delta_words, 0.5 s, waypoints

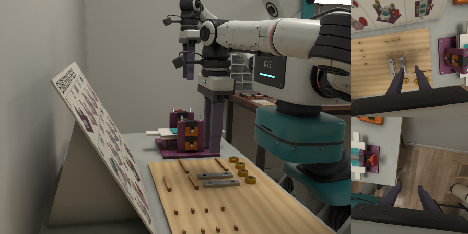R 50 129 1331, 1 100 0, -19 0 98, 60. L 91 242 813, 0 100 1, -19 -1 98, 38. Base. Camera 1122, 0 21 98, 100 -2 0

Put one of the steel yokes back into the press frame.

R down 1 tipaway 0 L right 5 down 20 near 30 cw 1 B500500500
